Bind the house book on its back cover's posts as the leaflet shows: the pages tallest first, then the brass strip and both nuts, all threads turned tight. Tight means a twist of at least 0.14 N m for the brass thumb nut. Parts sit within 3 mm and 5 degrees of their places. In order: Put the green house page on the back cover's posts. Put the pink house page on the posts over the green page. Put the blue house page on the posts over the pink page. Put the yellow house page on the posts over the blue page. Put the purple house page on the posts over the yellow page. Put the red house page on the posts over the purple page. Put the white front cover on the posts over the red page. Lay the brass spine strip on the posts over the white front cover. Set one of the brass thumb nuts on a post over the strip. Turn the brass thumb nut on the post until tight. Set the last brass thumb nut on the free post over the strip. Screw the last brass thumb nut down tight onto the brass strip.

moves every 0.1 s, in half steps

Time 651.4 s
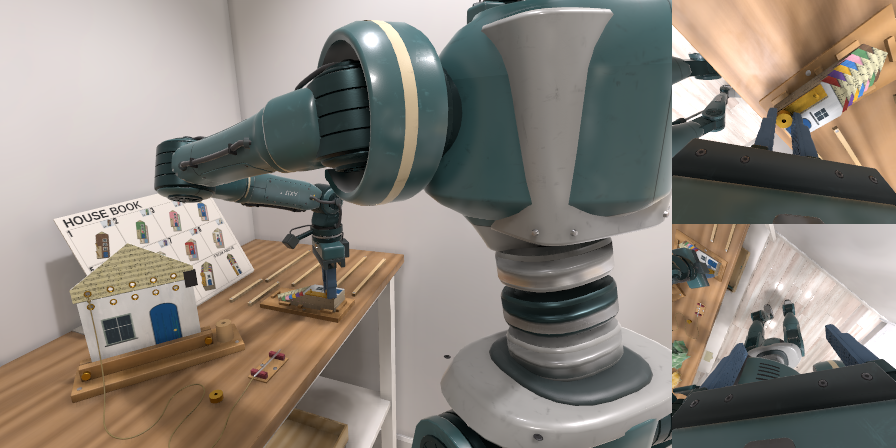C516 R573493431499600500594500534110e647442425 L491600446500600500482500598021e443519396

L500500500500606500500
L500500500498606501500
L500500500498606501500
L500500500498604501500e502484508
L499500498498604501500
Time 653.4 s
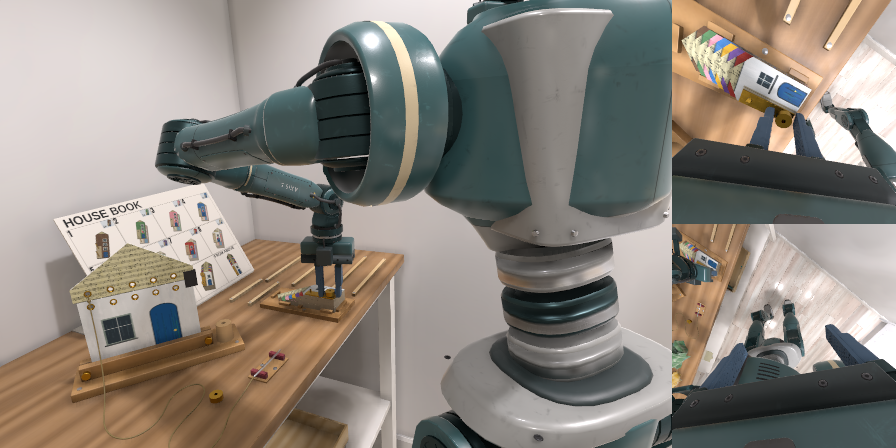C516 R573493431499600500594500534110e647442425 L491600446500600500600500493028e444512399

L500500500503396501500
L500500500500394500500
L500500500502396499500
L500500500502394499500
L500500500502394499500e502508499
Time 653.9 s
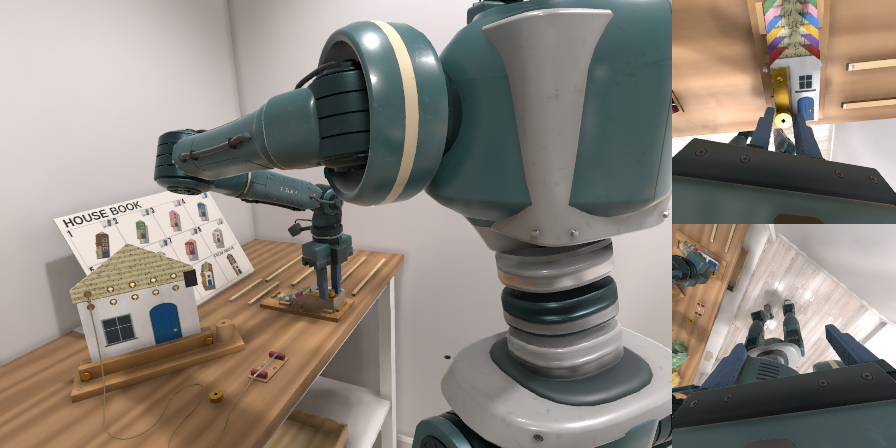C516 R572493431499600500594500534110e647442425 L491600446500600500561500579028e443516397

L500500500500396500500
L500500500500396500500
L500500500502394499500
L500500500502392499500
L500500500502396499500
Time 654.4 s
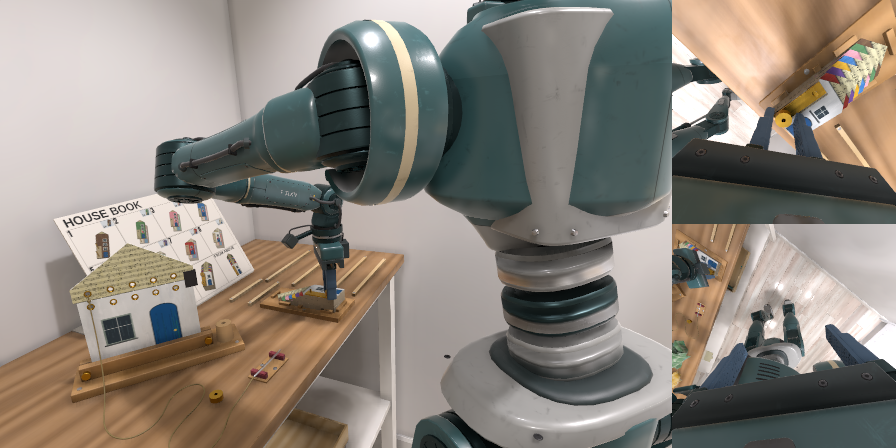C516 R572493431499600500594500534110e648442425 L491600446500600500468500595028e443519396

L500500500500396500500e501508497
L501500502500396500500
L501500502502394499500
L500500500502396499500
L499500498500396500500
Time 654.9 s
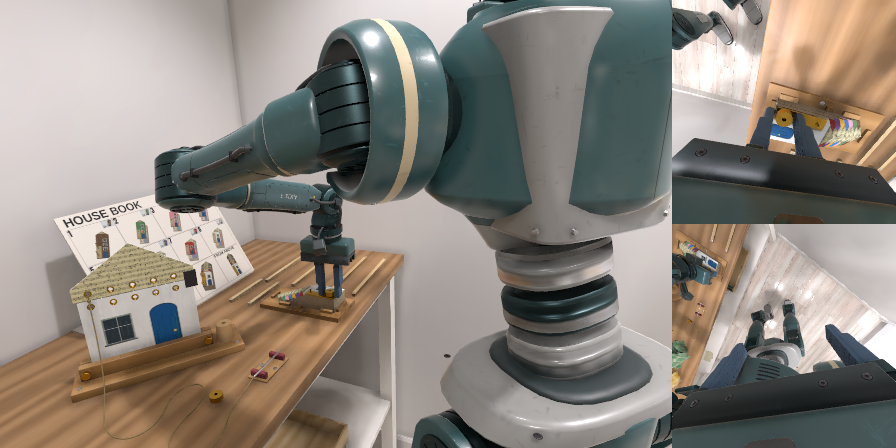C516 R572493431499600500594501534110e648442425 L491600446500600500407500536028e443523394

L500500500500394500500
L500500500500392500500
L500500500500394500500e501510497
L500500500501394502500
L500500500502394499500
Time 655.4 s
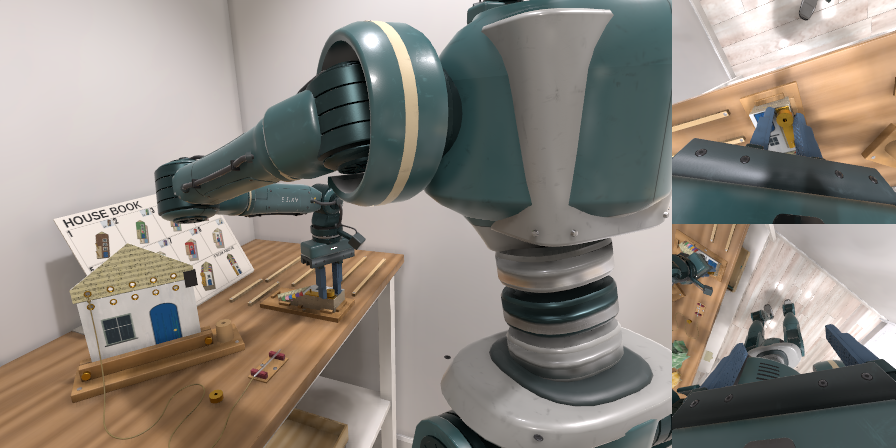C516 R573493431499600500594500534110e648442425 L491600446500600500424500435028e443526393

L502500499502396499500
L500500500500394500500
L501500502500396500500
L500500500500394500500e502510496
L500500500502400499500
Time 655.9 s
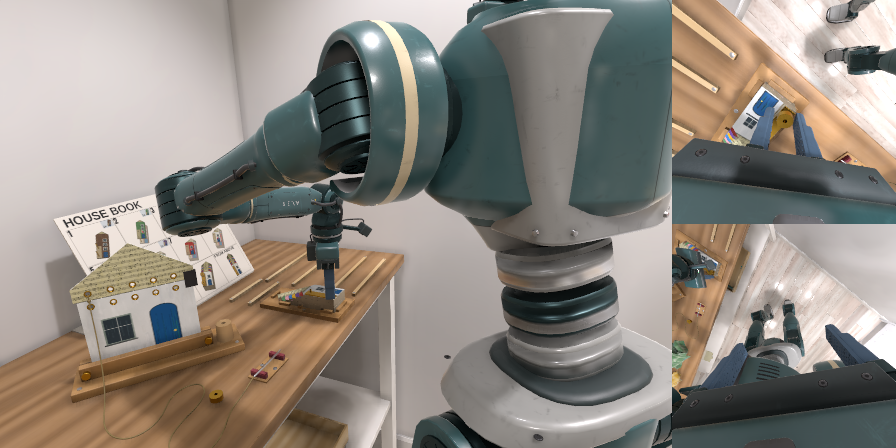C516 R572493431499600500594501534110e648442425 L491600446500600500512500401028e444531391

L500500500502438499500
L500500500500478500500
L500500500
L500500500500500500486
hold
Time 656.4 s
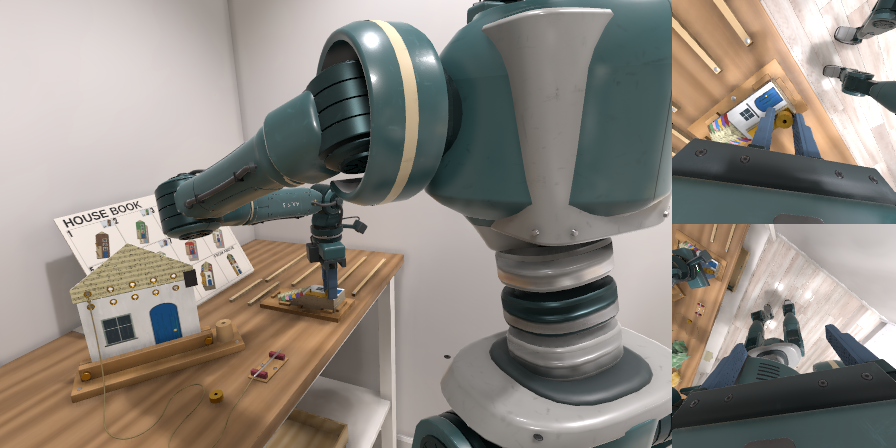C516 R573493431499600500594500534110e647442425 L491600446500600500530500405022e444532390

hold
hold
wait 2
L500500500500508500490
L500502500500544500500
L500502500498582501500
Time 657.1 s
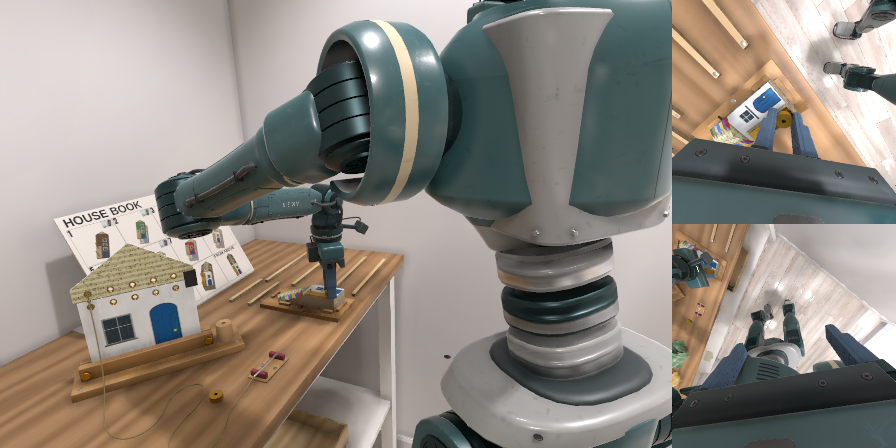C516 R573493431499600500594500534110e647442425 L491600446500600500516500401021e444531391

L500502500498600501500
L500502500500606500500
L500502500500606500500
L498502501498606501500e496476509
L498502501498606501500
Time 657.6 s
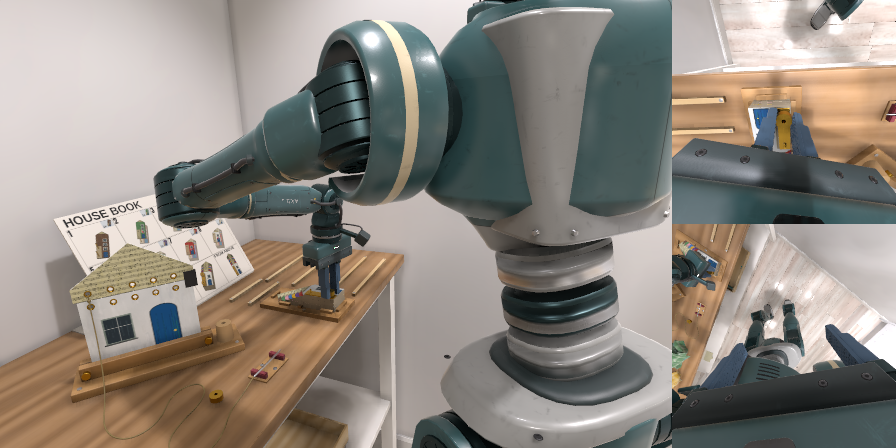C516 R572493431499600500594500534110e647442425 L491600446500600500429500430021e443527392

L499502503500606500500
L501502502501606502500
L501502502501604502500
L501502502498608501500
L501500502498608501500
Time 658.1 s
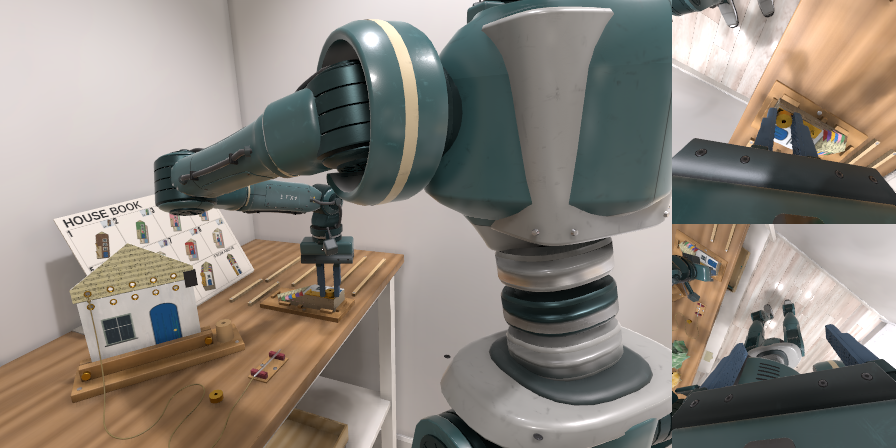C516 R572493431499600500594500534110e647442425 L491600446500600500402500521021e443523394

L501502502500606500500
L501502502500604500500
L503500501500604500500e501482509
L503500501498606501500
L503502501498608501500
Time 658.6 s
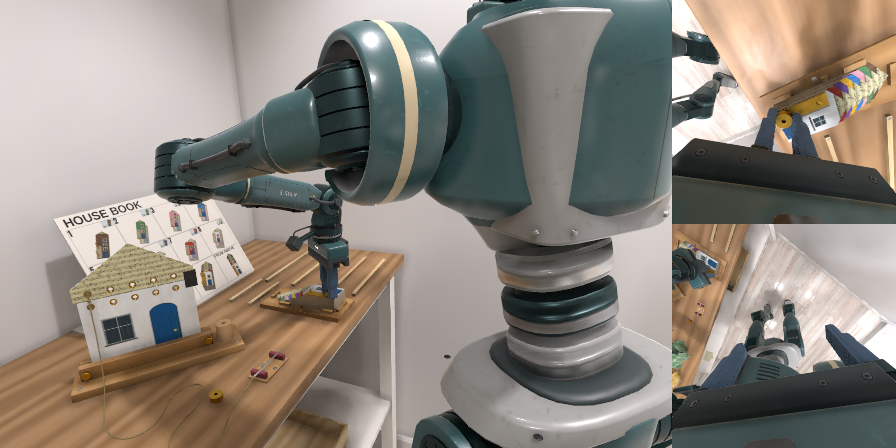C516 R572493431499600500594500534110e648442425 L490600446500600500462500593021e443519396

L503502501500606500500
L502500499500606500500
L502500499498606501500
L502502499498606501500
L502502499498606501500e502484508
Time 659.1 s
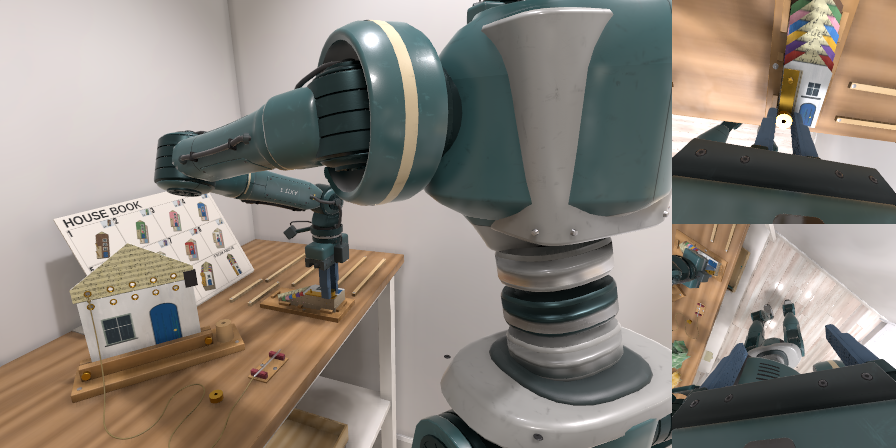C516 R573493431499600500594500534110e647442425 L491600446500600501556500583021e443517397

L501500497498606501500
L501500497497606502500
L501502497497606502500
L499502498498606501500
L499502498498606501500
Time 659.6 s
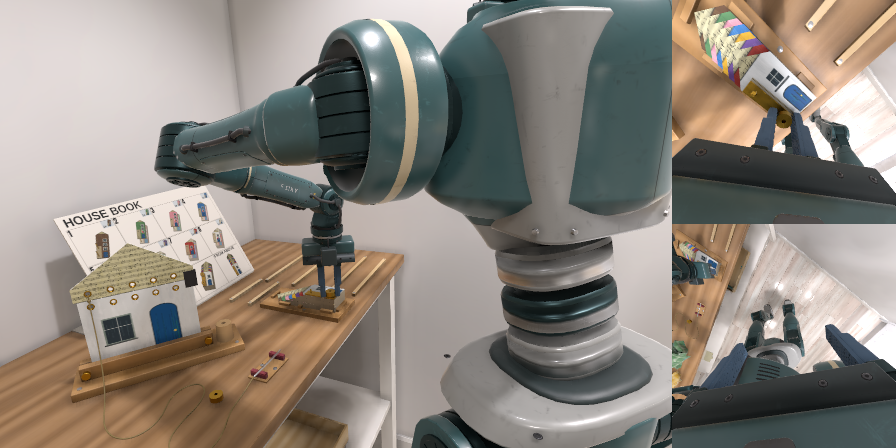C516 R573493431499600500594500534110e647442425 L491600446500600501600500499021e443513398

L499500498497598502500
L499500498498562501500
L499500498498522501510
L497502499500504500507
hold
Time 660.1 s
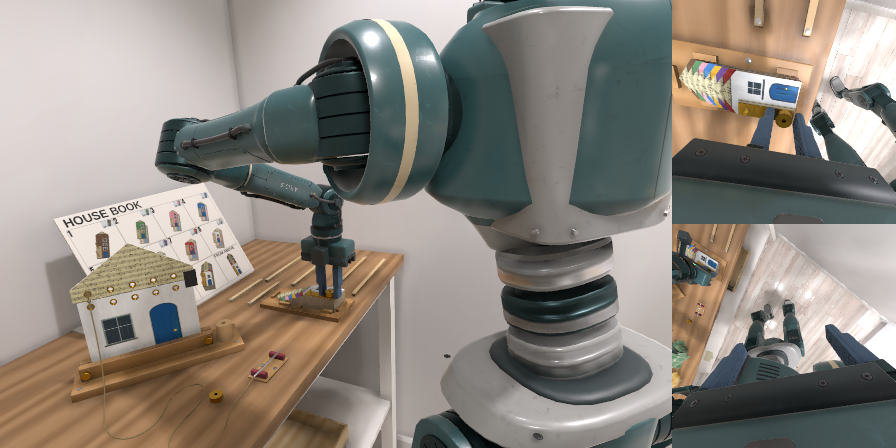C516 R573493431499600500594501534110e648442425 L491600446500600500588500453030e443512399

hold
hold
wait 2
L501500502501456502500e502498503
L501500502501412502500
L502498499500396500500
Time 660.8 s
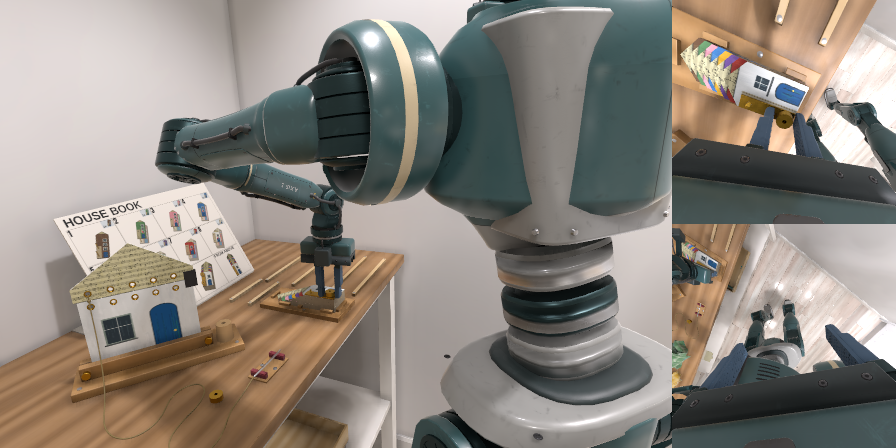C516 R573493431499600500594501534110e648442425 L491600446500600500599500483028e444512399

L499500498502394499500
L500500500502394499500
L500500500502394499500
L500500500502394499500e497504495
L500500500502396499500
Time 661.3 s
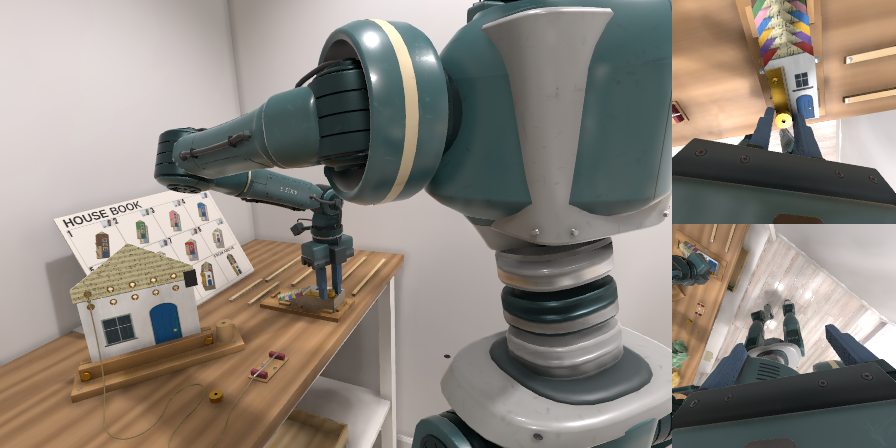C516 R572493431499600500594501534110e648442425 L491600446500600500569500573028e443515397

L500500500500396500500
L500500500500396500500
L500500500502396499500
L500500500502394499500
L500500500502392499500
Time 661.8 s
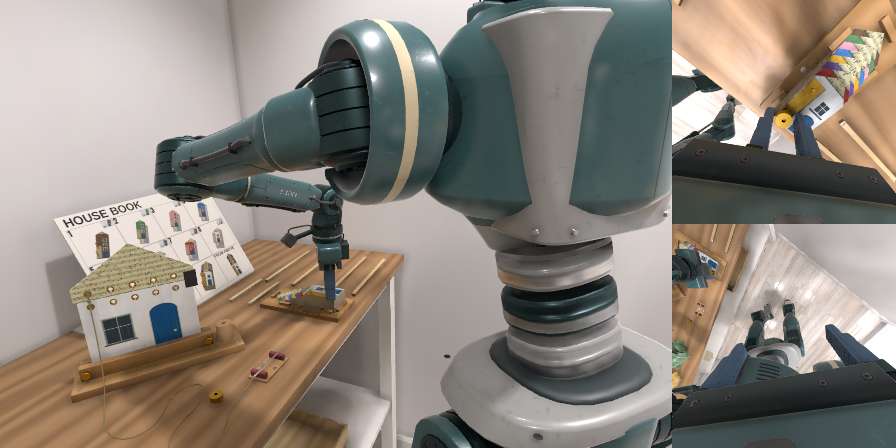C516 R572493431499600500594500534110e648442425 L491600446500600500478500598028e443519396

L501500502500394500500
L500500500500396500500e501508497
L500500500502396499500
L500500500502394499500
L500500500500394500500
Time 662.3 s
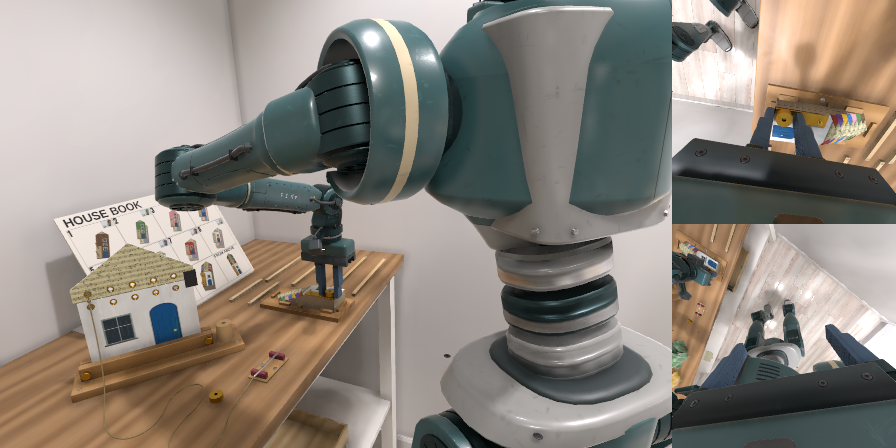C516 R572493431499600500594501534110e647442425 L491600446500600500407500536028e443523394

L500500500500394500500
L500500500500396500500
L500502500502394499500e500510496
L498500501503394501500
L500500500500394500500
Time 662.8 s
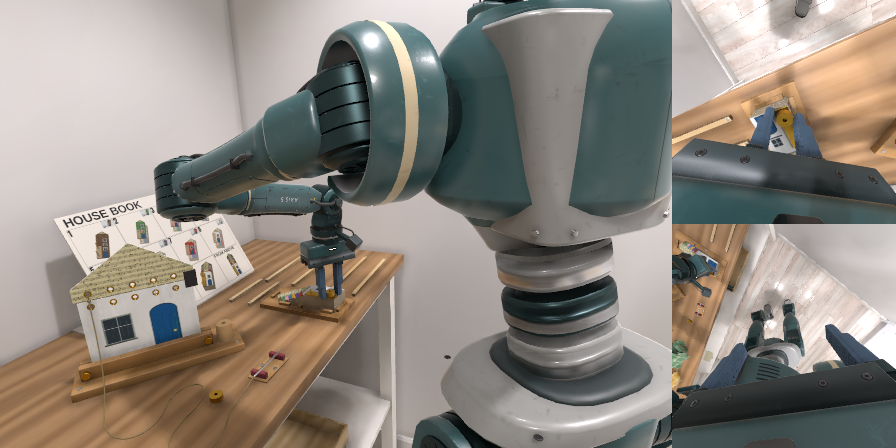C516 R573493431499600500594500534110e648442425 L491600446500600500418500442028e443526393

L502500499500394500500
L500500500500394500500
L500500500502396499500
L501500502502396499500
L500500500500400500500e502510496
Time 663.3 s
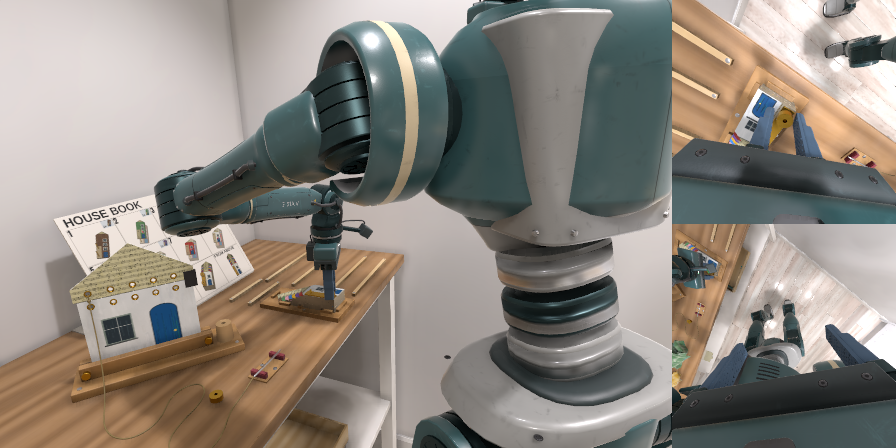C516 R573493431499600500594501534110e648442425 L491600446500600500493500400028e444531391

L500500500500438500500
L500500500500478500500
hold
L500500500500500500486
hold
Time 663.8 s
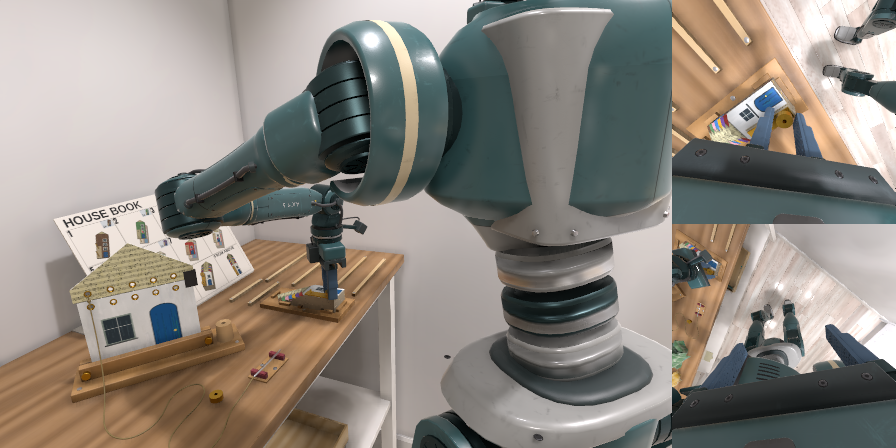C516 R572493431499600500594500534110e647442425 L491600446500600500530500405025e444532391

hold
hold
hold
hold
L500500500500508500490
L500500500500542500500
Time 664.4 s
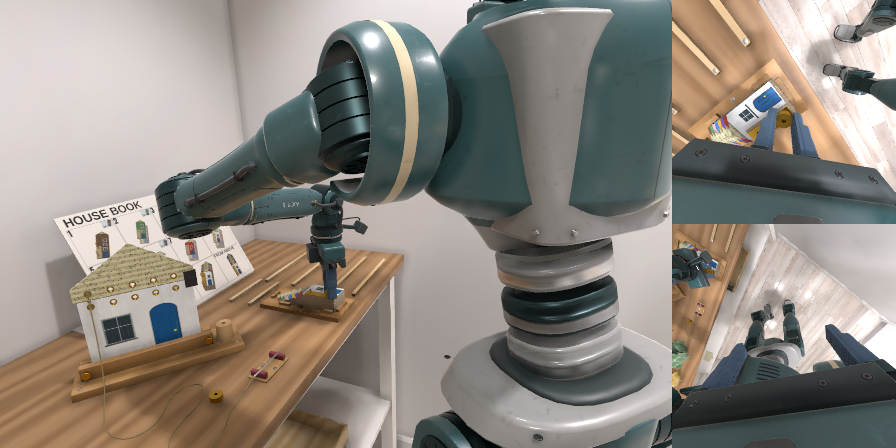C516 R572493431499600500594500534110e647442425 L491600446500600500524500403021e444532391

L500500500500580500500
L500500500500598500500
L500500500498600501500
L500500500498600501500
L500500500500602500500
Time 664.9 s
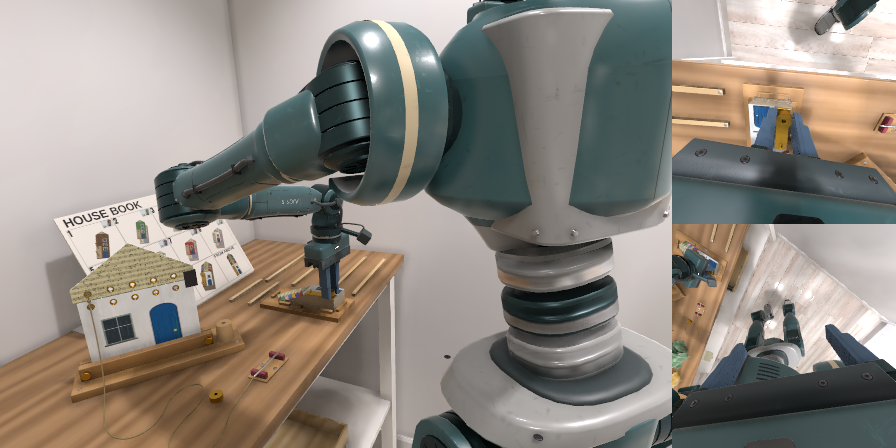C516 R573493431499600500594500534110e647442425 L491600446500600500439500421021e443529392

L500500500500600500500e498480508
L500500500499602503500
L500500500499602503500
L500502500500602500500
L500500500500600500500
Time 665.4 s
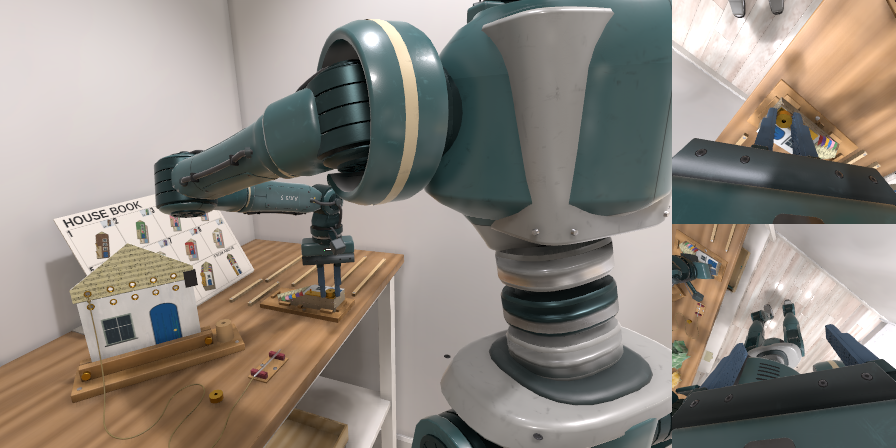C516 R572493431499600500594500534110e647442425 L491600446500600500400500494021e443524394

L500500500498600501500
L500500500498602501500
L500500500499602503500e501482509
L500500500501602502500
L500500500498602501500
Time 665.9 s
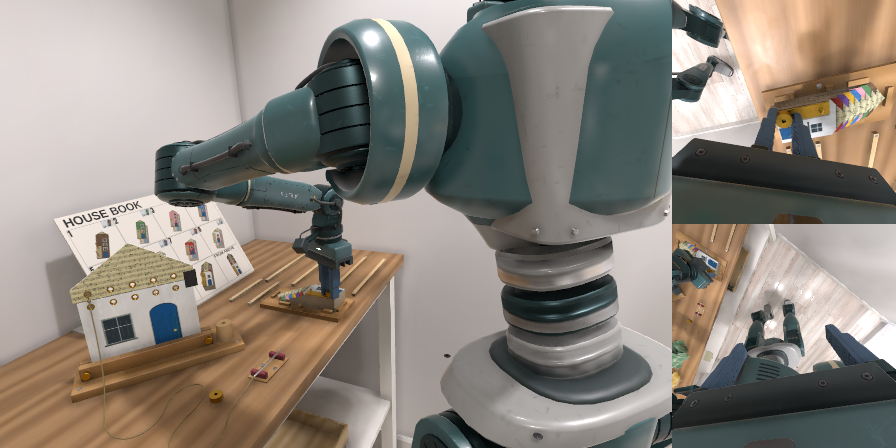C516 R572493431499600500594501534110e648442425 L491600446500600500436500577021e443521395

L500500500498602501500
L500500500500600500500
L500500500500600500500
L500500500498602501500e501480509
L500500500498604501500
